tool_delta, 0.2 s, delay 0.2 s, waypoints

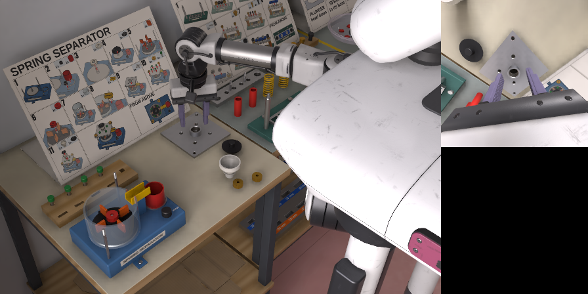R -63 928 1142, -1 100 -1, -98 -1 -20, 48. Base. Camera 989, 0 67 75, 100 0 0

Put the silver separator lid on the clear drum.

R490494510500500494500 B500500500
